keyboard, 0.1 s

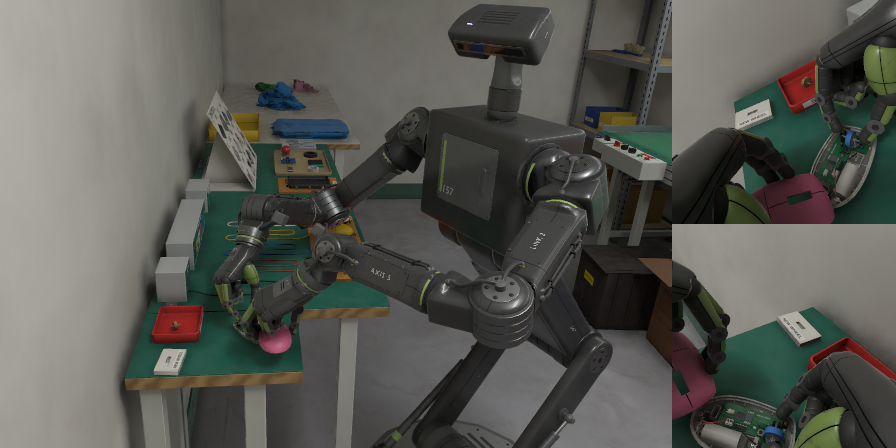R -162 633 1057, 29 91 -31, -77 3 -64, 11, tips 15 29 124, 16 65 125, 6 44 73, -10 40 65, -22 39 58. L -96 616 971, -3 97 23, 99 0 14, 50, tips 14 -14 124, 24 -77 125, 5 -81 125, -10 -43 56, -22 -42 51. Camera 668, 1 38 93, 100 -3 0

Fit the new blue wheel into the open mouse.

R> little 1 0 0 L> x15
